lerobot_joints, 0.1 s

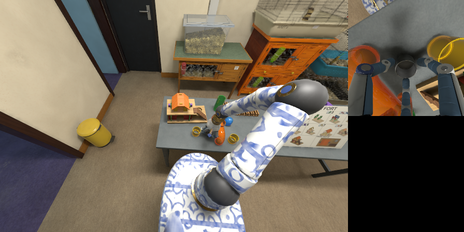R joints 45 42 36 127 -52 26 -2, 420 -66 37, 3 6 -100, 82 57 6, 55, tips 0 -36 147, 31 18 147, -31 18 147. Torso joints 530. Base. Camera 13 156 784, 58 4 -82, 7 -100 0
{"j1.pos": 44.5, "j2.pos": 41.9, "j3.pos": 36.5, "j4.pos": 126.5, "j5.pos": -51.7, "j6.pos": 25.5, "j7.pos": -2.0, "grip.pos": 39, "thumb_x.pos": 0.0, "thumb_y.pos": -35.6, "thumb_z.pos": 146.7, "index_x.pos": 30.9, "index_y.pos": 17.9, "index_z.pos": 146.6, "middle_x.pos": -31.0, "middle_y.pos": 18.0, "middle_z.pos": 146.7, "t1.pos": 530.1, "forward.pos": 0.0, "left.pos": 0.0, "turn_left.pos": 0.0}

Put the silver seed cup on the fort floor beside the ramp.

{"j1.pos": 43.9, "j2.pos": 42.9, "j3.pos": 35.8, "j4.pos": 126.5, "j5.pos": -54.2, "j6.pos": 24.8, "j7.pos": 0.3, "grip.pos": 39, "thumb_x.pos": 0.0, "thumb_y.pos": -35.8, "thumb_z.pos": 146.8, "index_x.pos": 30.9, "index_y.pos": 17.9, "index_z.pos": 146.6, "middle_x.pos": -31.4, "middle_y.pos": 18.4, "middle_z.pos": 146.7, "t1.pos": 530.1, "forward.pos": 0.0, "left.pos": 0.1, "turn_left.pos": 0.0}
